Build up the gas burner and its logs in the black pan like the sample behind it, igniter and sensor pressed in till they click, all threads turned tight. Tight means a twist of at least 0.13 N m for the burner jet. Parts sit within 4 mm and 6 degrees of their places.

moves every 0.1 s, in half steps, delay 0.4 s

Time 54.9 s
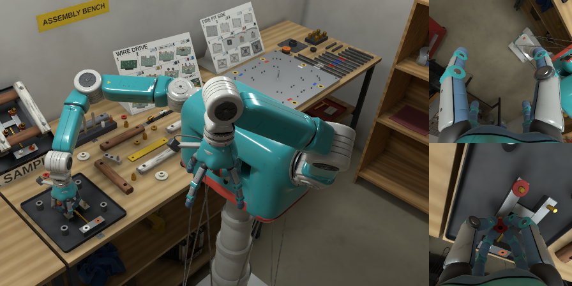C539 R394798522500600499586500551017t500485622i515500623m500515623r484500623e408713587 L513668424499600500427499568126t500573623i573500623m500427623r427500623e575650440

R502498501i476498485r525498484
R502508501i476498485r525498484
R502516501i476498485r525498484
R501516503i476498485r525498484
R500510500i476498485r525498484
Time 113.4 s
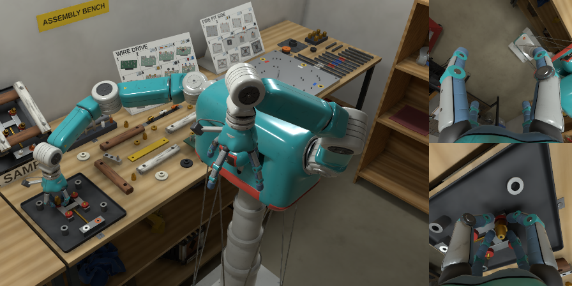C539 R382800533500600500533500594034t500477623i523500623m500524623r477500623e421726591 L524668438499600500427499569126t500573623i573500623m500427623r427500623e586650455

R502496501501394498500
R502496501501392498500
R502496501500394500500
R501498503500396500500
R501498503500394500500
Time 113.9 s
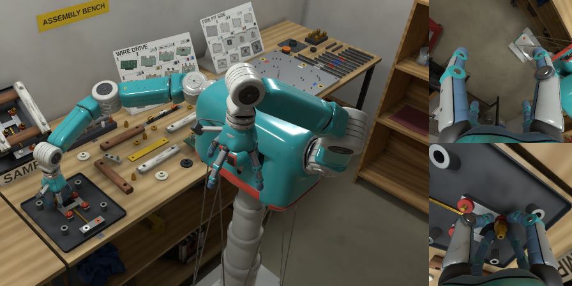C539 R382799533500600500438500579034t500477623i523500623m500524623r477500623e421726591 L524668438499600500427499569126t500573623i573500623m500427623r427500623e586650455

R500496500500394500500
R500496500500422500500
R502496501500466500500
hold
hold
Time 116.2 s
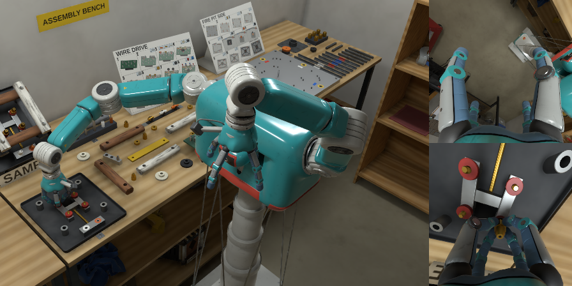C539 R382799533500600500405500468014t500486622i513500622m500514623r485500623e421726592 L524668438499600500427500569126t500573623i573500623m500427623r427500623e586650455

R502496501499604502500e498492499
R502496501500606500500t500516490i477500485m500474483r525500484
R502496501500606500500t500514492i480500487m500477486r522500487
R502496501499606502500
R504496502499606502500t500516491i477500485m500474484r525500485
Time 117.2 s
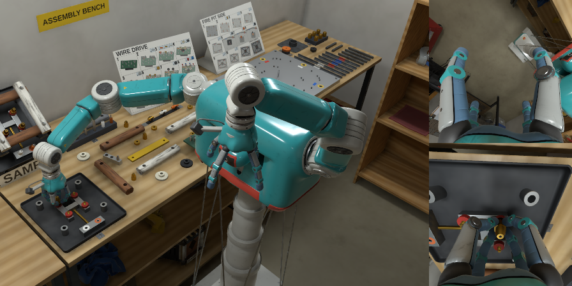C539 R382799533500600500503500600014t500486622i513500622m500514623r486500623e421725591 L524668438499600500427500569126t500573623i573500623m500427623r427500623e585651455

R503496499499608502500t500517489i476500483m499473482r526500483
R503496499499606502500t500519488i473500480m499470479r528500480
R503496499499606502500t500520487i472500479m499469478r529500479
R503496499500606500500
R501496498500606500500m499470478
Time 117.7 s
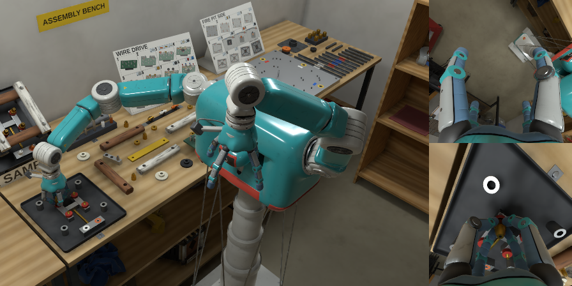C539 R382799533500600500586500551014t500486622i513500622m500514623r486500623e421725591 L524668438499600500427500569126t500573623i573500623m500427623r427500623e585651455

R501496498499604502500
R500496500499606502500
R500496500499606502500
R500496500499606502500e499492497
R500496500500606500500
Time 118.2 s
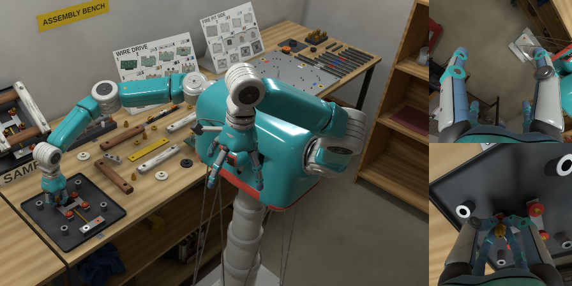C539 R382800533500600500589500454013t500487622i513500622m500513623r486500622e421725591 L524668438499600500427500569126t500573623i573500623m500427623r427500623e585651455

R500496500500606500500
R500496500499578502500
R500496500499534502500
R500496500500508500500
hold
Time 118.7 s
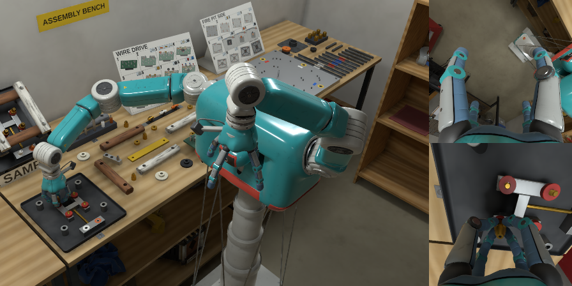C539 R382800533500600500509500400013t500487622i513500622m500513623r486500622e421724591 L524668438499600500427500569126t500573623i573500623m500427623r427500623e586650455

Rt500519488i473500481m499471480r528500481
Rt500510495i486500492m500485492r515500492
Rt500499500i500500501m500500501r500500501
Rt500498500i501500500m500501500r499500500
Rt500498500i502500500m500503500r498500500
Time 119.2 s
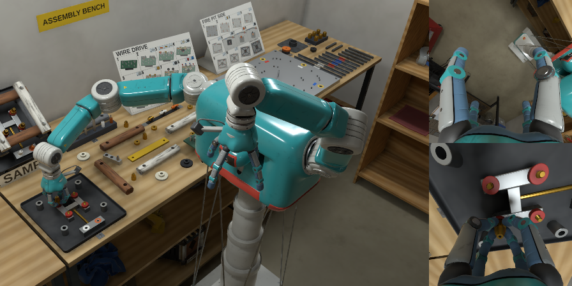C539 R382800533500600500483500402013t500487622i513500622m500513623r486500622e421724591 L524668438499600500427499569126t500573623i573500623m500427623r427500623e586650455

Rt500497499i503500499m500503499r497500499 L502498501
Rt500495499i505500499m500507499r495500499
Rt500495500i506500500m500506500r495500500
Rt500497501i504500500m500504500
R501498503500472500500i502500501
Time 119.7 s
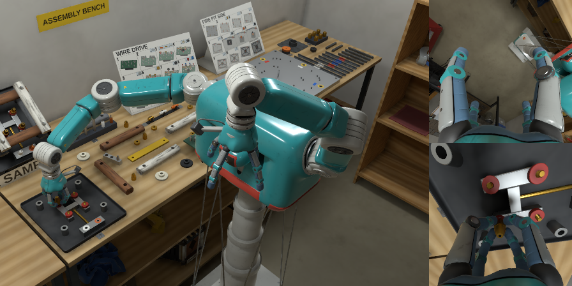C539 R382799533500600500483500401019t500483623i516500623m500516624r483500623e421724591 L524668438499600500427500569126t500573623i573500623m500427623r427500623e586650455

R501498503500428500500
R501498503500402500500
R502496501500396500500
R502496501500396500500
R501498503500394500500
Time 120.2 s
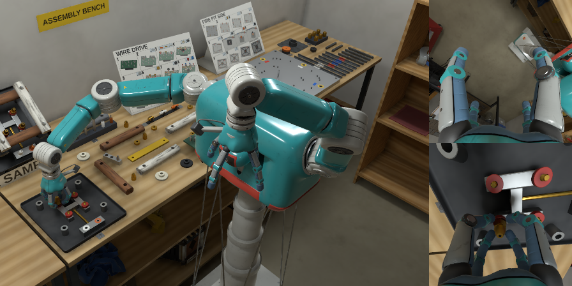C539 R382800533500600500499500400030t500478623i522500623m500521623r479500623e421724591 L524668438499600500427499569126t500573623i573500623m500427623r427500623e586650455

R501498503501394498500
R502498501501394498500
R503498499500394500500
R502496501499394502500
R501496503500396500500
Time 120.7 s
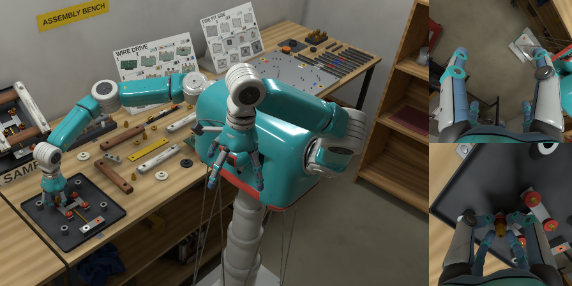C539 R382800533500600500584500445030t500478623i522500623m500522623r478500623e421725591 L524668438499600500427499569126t500573623i573500623m500427623r427500623e586650455

R501496503500394500500
R502498501500394500500
R500498500500394500500
R502496501500394500500
R501496503500394500500
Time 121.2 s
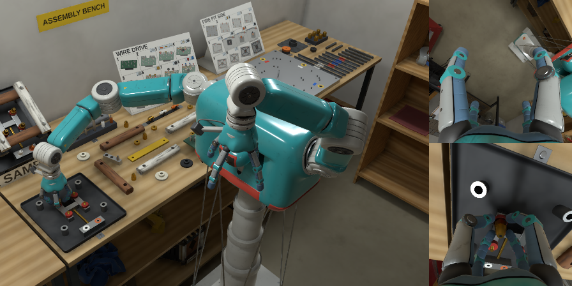C539 R382800533500600500591500541030t500478623i522500623m500522623r478500623e421725591 L524668438499600500427499569126t500573623i573500623m500427623r427500623e586650455

R501496503500394500500
R502498501501394498500
R502498501501394498500
R502498501500394500500
R499496502500396500500
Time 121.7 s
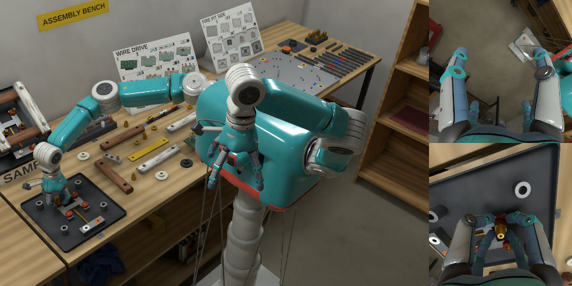C539 R382800533499600500514500599030t500478623i522500623m500522623r478500623e421726591 L524668438499600500427499569126t500573623i573500623m500427623r427500623e586650455

R501496503500396500500
R502496501500394500500
R502498501501394498500
R502498501501394498500
R502498501500394500500
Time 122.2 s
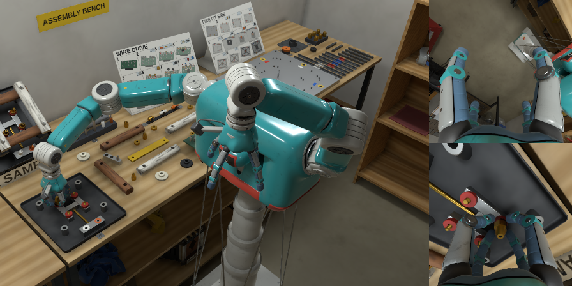C539 R382799533500600500424500565030t500478623i522500623m500522623r478500623e421726591 L524668438499600500427500569126t500573623i573500623m500427623r427500623e586650455

R499496502500424500500
R499496502500466500500
hold
R501498503
Rt500501500i499500500 L501496503
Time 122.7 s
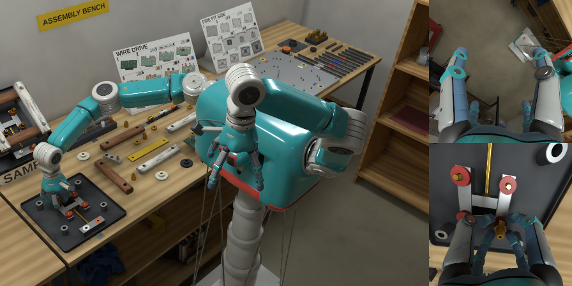C539 R382800533500600500404500473030t500478623i522500623m500522623r478500623e421726591 L524668438499600500427499569126t500573623i573500623m500427623r427500623e586650455

Rt500505500i495500500m500495500r504500500
R502496501
Rt500505500i494500500m500495500r504500500
Rt500505500i494500500m500495500r505500500
Rt500505500i494500500m500495500
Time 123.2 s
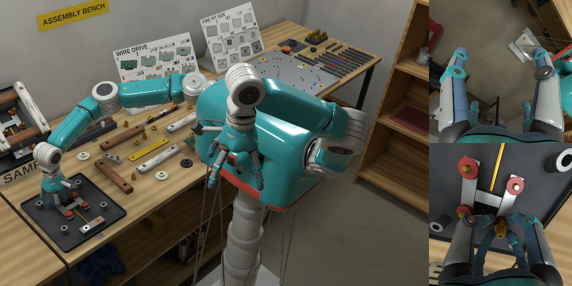C539 R382800533500600500406500465029t500479623i521500623m500521623r479500623e421726592 L524668438499600500427500569126t500573623i573500623m500427623r427500623e586650455

Rt500501500i499500499m500495500r505500500
Rt500502499i496500498m500497499r502500499
Rt500511494i484500491m500485491r514500492
Rt500518489i473500484m500476484r523500485
Rt500517490i476500485m500478486r521500487
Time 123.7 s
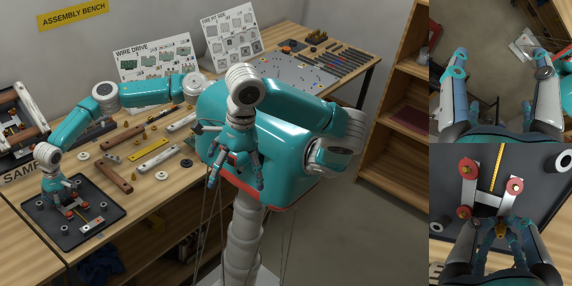C539 R382799533500600500406500465017t500485624i515500624m500516624r484500623e421726592 L524668438499600500427499569126t500573623i573500623m500427623r427500623e586650455

R502496501500528500500t500516491
R501496503500572500500i477500486
R501496503500598500500
R501496503499604502500
R501496503499606502500e498492499
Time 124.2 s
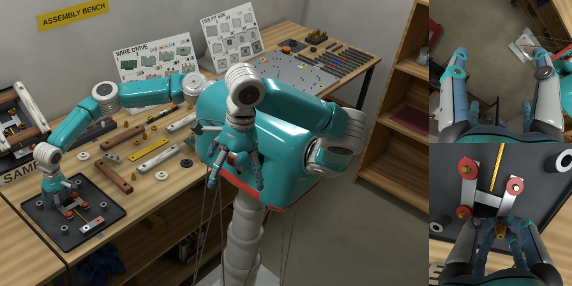C539 R382800533500600500405500468014t500487623i514500623m500514623r486500622e421726592 L524668438499600500427500569126t500573623i573500623m500427623r427500623e586650455

R501496503500606500500
R502496501500604500500
R502496501499606502500t500517490i474500484m500476484r523500486
R501496503499606502500t500515491i477500486m500478486r520500488
R502496501500606500500
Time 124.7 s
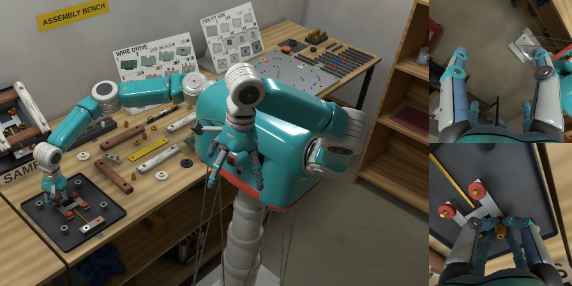C539 R382800533500600500418500557014t500486623i514500623m500514623r486500622e421726591 L524668438499600500427499569126t500573623i573500623m500427623r427500623e586650455

R502496501500606500500
R502496501500606500500m500478487
R502496501500606500500
R502496501499606502500
R502496501499606502500
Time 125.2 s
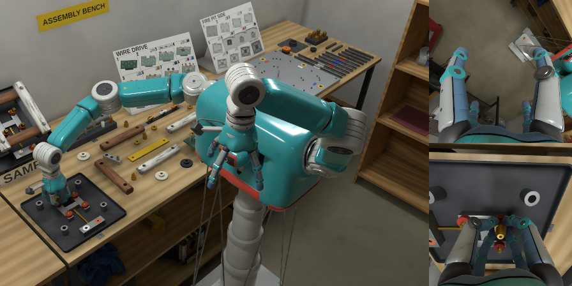C539 R382800533500600500504500600014t500487623i514500623m500514623r486500622e421725591 L524668438499600500427499569126t500573623i573500623m500427623r427500623e586650455

R502496501500606500500
R502496501500606500500
R502496501500606500500
R502496501500606500500
R502496501500604500500
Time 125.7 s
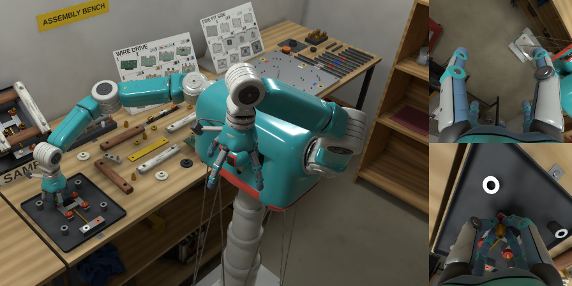C539 R382800533500600500586500550014t500487623i514500623m500514623r486500622e421725591 L524668438499600500427500569126t500573623i573500623m500427623r427500623e586650455

R502496501499606502500
R502496501499606502500
R502496501500606500500e500490496
R502496501500606500500
R502496501500606500500
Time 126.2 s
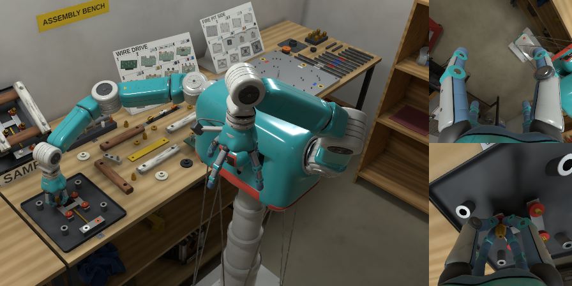C539 R382800533500600500589500454014t500486623i514500623m500514623r486500622e421725591 L524668438499600500427500569126t500573623i573500623m500427623r427500623e586650455

R502496501500604500500
R502496501500578500500
R502496501500536500500
hold
hold
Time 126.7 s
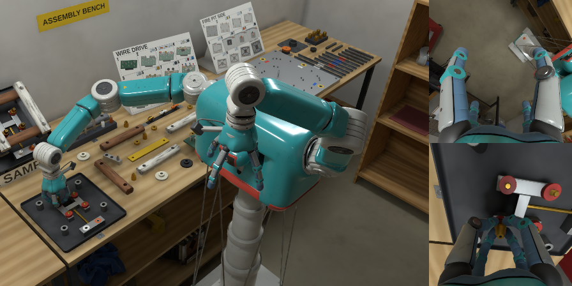C539 R382800533500600500508500400014t500487623i514500623m500514623r486500622e421724591 L524668438499600500427499569126t500573623i573500623m500427623r427500623e586650455

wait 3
R503496499
hold
hold
Rt500512494i482499491m501483491r516499492 L502498501
Rt500504499i495500498m500495498r505500498
Rt500499500i501500500m500501500r499500500
Rt500498500i502500500m500502500r498500500
Rt500497499i503500499m500503499r497500499
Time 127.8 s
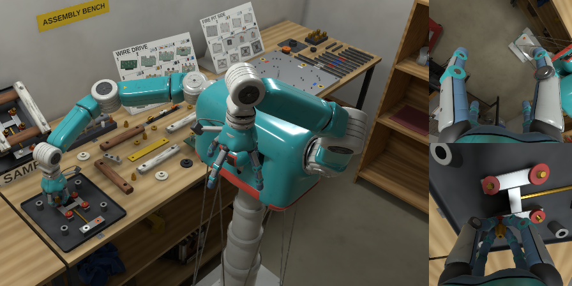C539 R382800533500600500483500401015t500486623i514500624m500514623r485500623e421724590 L524668438499600500427500569126t500573623i573500623m500427623r427500623e586650455

Rt500496499i505500499m500504499r496500499
Rt500495500i506500500m500505500r495500500
Rt500497500r497500501
R501498503500490500500i502500500
R501498503500452500500
R501496503500414500500
R501496503500396500500
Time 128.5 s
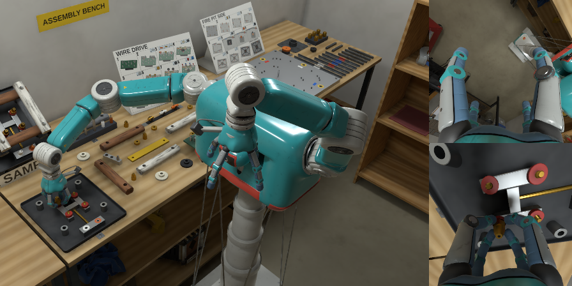C539 R382800533500600500483500401025t500480623i519500623m500519622r480500622e421724590 L524668438499600500427499569126t500573623i573500623m500427623r427500623e586650455

R499498502500394500500
R500498500500394500500
R502498501500394500500
R501496503500396500500
R501496503500396500500
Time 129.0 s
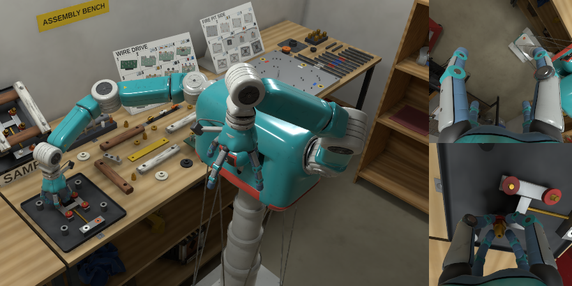C539 R382800533500600500537500407028t500479623i521500623m500521623r479500623e421724591 L524668438499600500427499569126t500573623i573500623m500427623r427500623e586650455

R502498501500394500500
R502498501500394500500
R502496501500394500500
R502496501500394500500
R502496501500396500500
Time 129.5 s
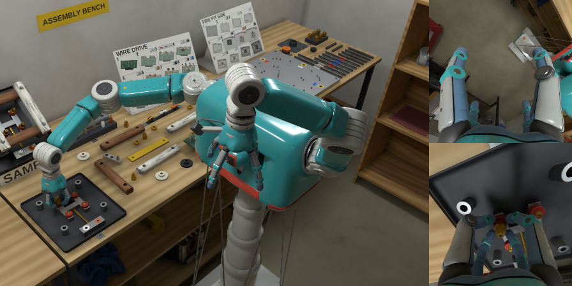C539 R382800533500600500598500481028t500479623i521500623m500521623r479500623e421725591 L524668438499600500427499569126t500573623i573500623m500427623r427500623e586650455

R500498500500394500500
R499498502500394500500
R501496503501394498500
R501496503501394498500
R502496501500394500500
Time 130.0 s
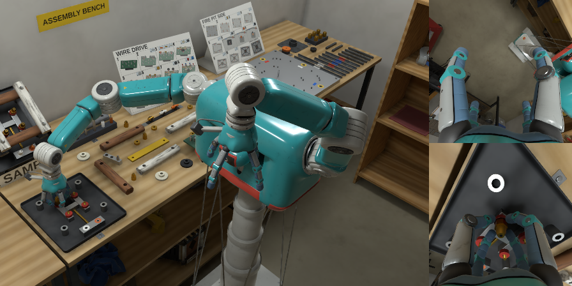C539 R382800533500600500568500573028t500479623i521500623m500521623r479500623e421725591 L524668438499600500427499569126t500573623i573500623m500427623r427500623e586650455

R502498501500394500500
R502498501500394500500
R502498501500394500500
R499496502501396498500
R501496503501396498500
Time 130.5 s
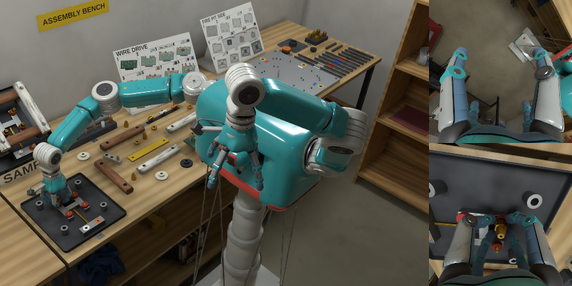C539 R382800533500600500474500597028t500479623i521500623m500521623r479500623e421726591 L524668438499600500427499569126t500573623i573500623m500427623r427500623e586650455

R502498501500394500500
R502498501500392500500
R502496501501404498500
R502496501500442500500
hold
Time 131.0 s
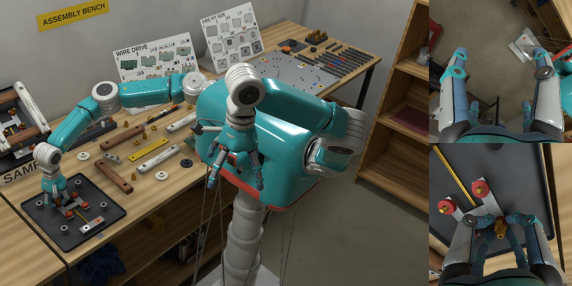C539 R382800533500600500405500531028t500479623i521500623m500521623r479500623e421726591 L524668438499600500427499569126t500573623i573500623m500427623r427500623e586650455

hold
Rr501500500
Rt500504500i496500500m500496500r505500500
hold
Rt500504500i495500500m500495500r505500500
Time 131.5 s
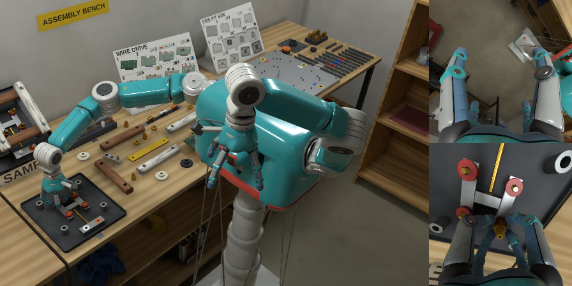C539 R382800533499600500406499465028t500479623i521500623m500521623r479500623e421726591 L524668438499600500427499569126t500573623i573500623m500427623r427500623e586650455

Rt500504500i495500500m500495500r505500500
Rt500504500i495500500m500495500r500500499
Rt500504500i495500500m500500499r500500499
R502498501t500501500i499500500m500498499r503500499
Rt500508496i487500493m500485493r517500493
Rt500514491i479500486m500476486r525500486
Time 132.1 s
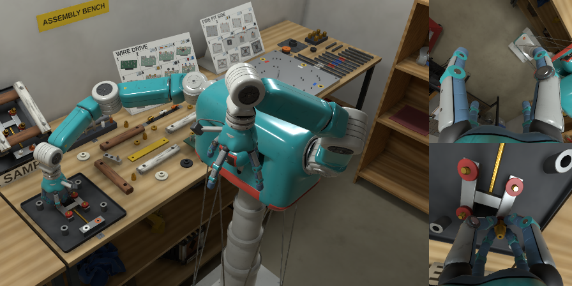C539 R382800533499600500406499466019t500484623i516500623m500517623r483500624e421726591 L524668438499600500427500569126t500573623i573500623m500427623r427500623e586650455

Rt500515491i478500486r524500486
R502496501500528500500i479500487
R502496501500572500500
R502496501500598500500
R502496501500606500500
R502496501499608502500
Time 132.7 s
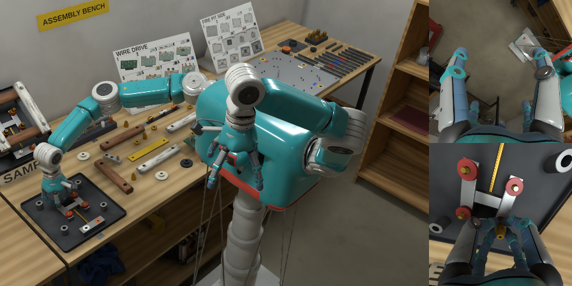C539 R382800533499600500405499469014t500487622i513500622m500514623r485500623e421726591 L524668438499600500427500569126t500573623i573500623m500427623r427500623e586650455

R502496501499608502500t500516490i477500484m500475484r525500484
R502496501497608501500t500518489i474500482m500473482r528500482
R504496502498608499500t500519487i472500479m500470479r530500479e498494499
R504496502500608500500
R504496502500608500500
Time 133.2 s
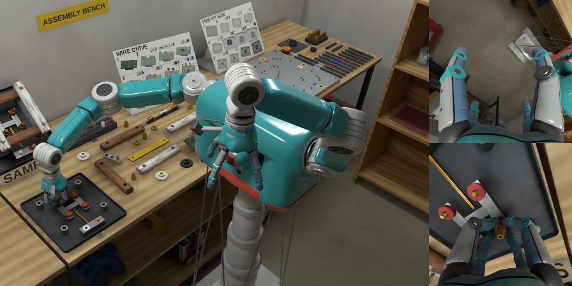C539 R382800533500600500419499558014t500487622i513500622m500514623r485500623e421726591 L524668438499600500427500569126t500573623i573500623m500427623r427500623e586650455

R504496502499606502500
R504496502499608502500
R504496500500608500500
R504496500500608500500
R504496500500608500500
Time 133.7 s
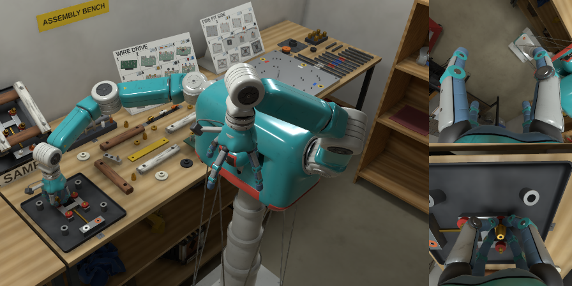C539 R382800533500600500508500600013t500487622i513500622m500514622r486500623e421726591 L524668438499600500427500569126t500573623i573500623m500427623r427500623e586650455

R504496500499606502500
R504496500499606502500
R503496499500606500500
R503496499500608500500
R503496499499610502500
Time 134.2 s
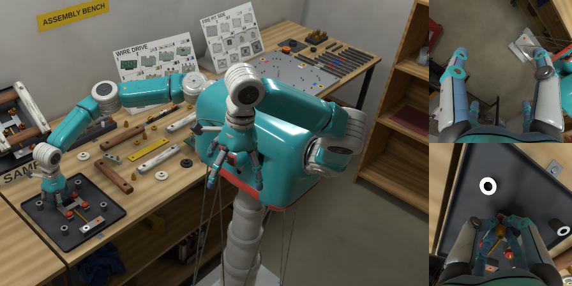C539 R382800533500600500590500544013t500487622i513500622m500514622r486500623e421726591 L524668438499600500427500569126t500573623i573500623m500427623r427500623e586650455

R503496499499608502500
R503496499500608500500
R503496499500580500500
R503496499500538500500
hold
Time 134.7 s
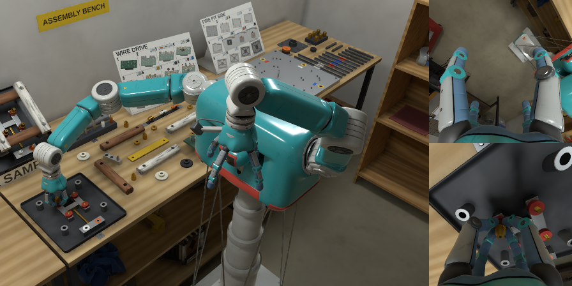C539 R382800534500600500585500447013t500487622i513500622m500514622r486500623e421725591 L524668438499600500427500569126t500573623i573500623m500427623r427500623e586650455

hold
Rt500513492i478500486m500478487r523500486
Rt500504498i493500497m500493497r507500497
Rt500499500i501500500m500501500r499500500
Rt500498500i502500500m500502500r498500500
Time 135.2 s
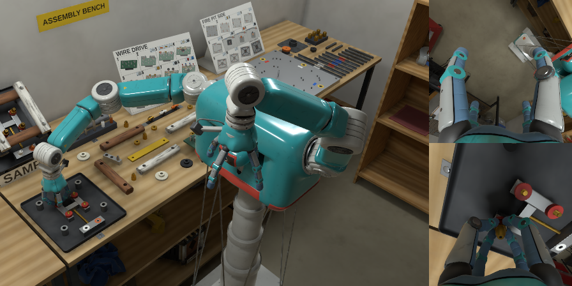C539 R382800534500600500552500415013t500488622i514500623m500514623r485500623e421725591 L524668438499600500427500569126t500573623i573500623m500427623r427500623e586650455

Rt500497500i503500500m500503500r498500500
Rt500497500i504500500m500505500r496500500
Rt500493500i507500500m500506500r494500500
Rt500492500m500505500r495500500
Rt500496501i504500500m500504500
Rr499500500
R499492502
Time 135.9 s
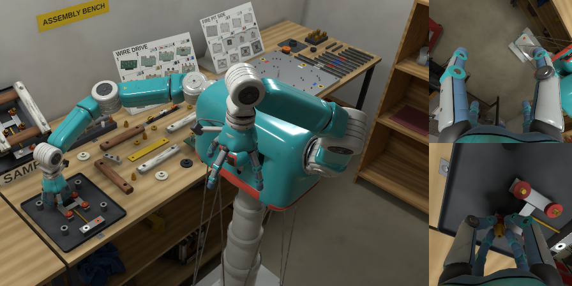C539 R382800533500600500552500415023t500482622i518500623m500518623r481500623e421725591 L524668438499600500427499569126t500573623i573500623m500427623r427500623e586650455

R499476502
R502458505e497468512
R508442521500498500500e494460533
R514438543500496500500e497456557
R524454576500492500500e501462588
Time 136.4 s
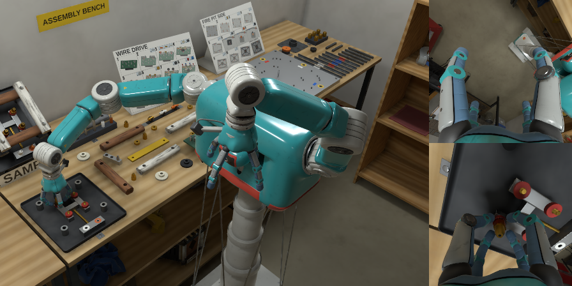C539 R382799533500600500552500415033t500477623i523500623m500523623r477500623e421725591 L524668438499600500427499569126t500573623i573500623m500427623r427500623e586650455

R530472601500488500500e510466607
R535486614501486498500e520468609
R533488613500486500500e529460604
R535494614500488500500
R535496614501488498500
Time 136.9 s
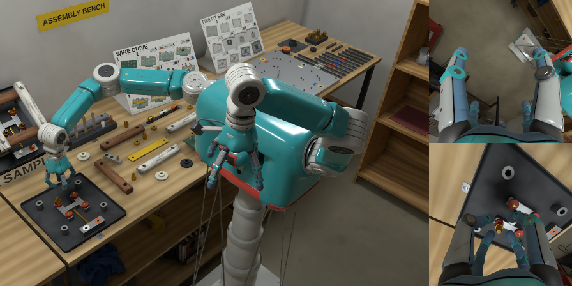C539 R386787546499600500556500417033t500477623i523500623m500523623r477500623e420715604 L524668438499600500427499569126t500573623i573500623m500427623r427500623e586650455

R535496614501486498500
R535496614501486498500
R533496613500488500500
R533496613500488500500
R535496614501486498500
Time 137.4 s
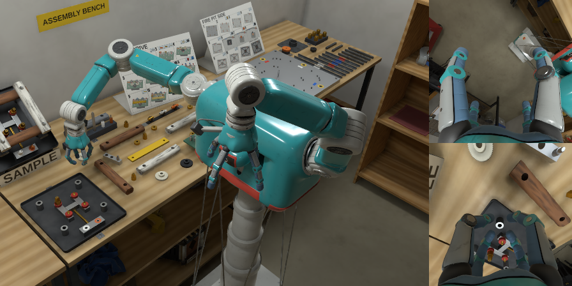C539 R395785577499600500566500425033t500477623i523500623m500523623r477500623e429705632 L524668438499600500427499569126t500573623i573500623m500427623r427500623e585651455

R535498614501486498500
R533498613500488500500
R533496613500488500500
R534496611500486500500
R533496613501486498500e551472523
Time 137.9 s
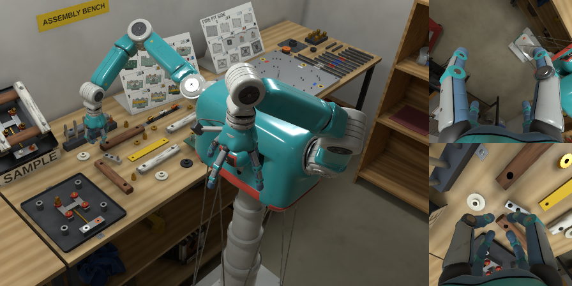C539 R405785609500600500575500434033t500477623i523500623m500523623r477500623e445692650 L524668438499600500427500569126t500573623i573500623m500427623r427500623e585651455

R534496616501488498500e549480522
R534498611500488500500e545484517
R532498601500486500500e537490514
R527496588500488500500e531496514
R519498565500492500500e522500510
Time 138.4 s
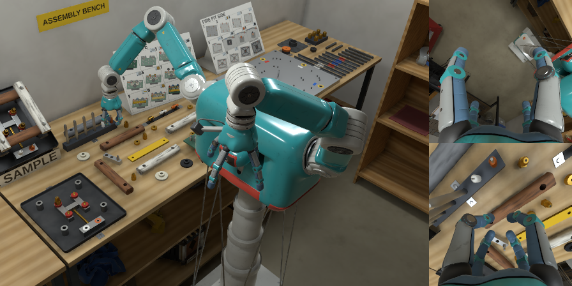C539 R414784640500600500582500443033t500477623i523500623m500523623r477500623e461681658 L524668438499600500427500569126t500573623i573500623m500427623r427500623e585650455

R514498543500494500500e514504508
R506498522
hold
hold
hold
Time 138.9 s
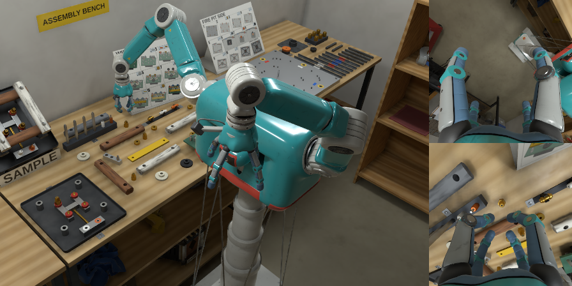C539 R421785663500600499587500451033t500477623i523500623m500523623r477500623e471679662 L524668438499600500427499569126t500573623i573500623m500427623r427500623e586650455

hold
hold
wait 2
R498512499500496500500
R498530499500492500500
R498546499500490500500
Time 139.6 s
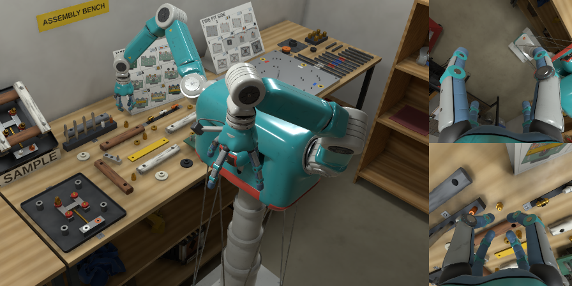C539 R421785665500600500588500452033t500477623i523500623m500523623r477500623e472679662 L524668438499600500427499569126t500573623i573500623m500427623r427500623e586650455

R498560499500486500500
R497564501502488501500
R497562501502492501500
R500550500
R500536500e463520484
